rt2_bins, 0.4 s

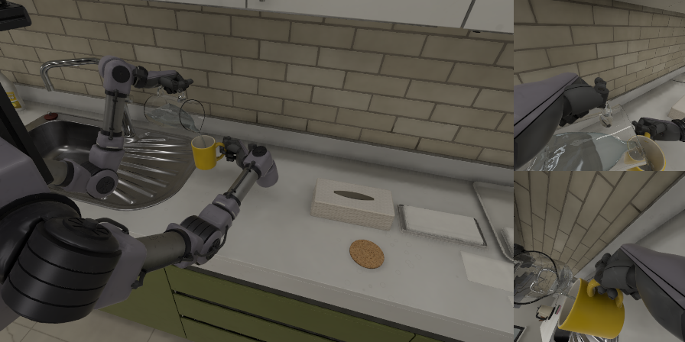R 624 52 157, -39 92 0, 91 39 -13, 0, tips 33 82 80, 20 28 89, 5 26 82, -12 41 58, -27 36 55. L 612 155 305, 26 -55 -80, -96 -4 -29, 0, tips 48 -86 84, 22 -45 71, 5 -45 61, -12 -44 56, -28 -42 56. Base. Camera -3 -522 749, 65 41 -64, 56 -83 3

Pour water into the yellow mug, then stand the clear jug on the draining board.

0 128 128 128 128 128 128 255 128 128 128 128 128 128 128 128 128 128 128 128 128 128 128 128 128 128 128 128 128 255 128 128 128 128 128 128 128 128 128 128 128 128 128 128 128 128 128 128
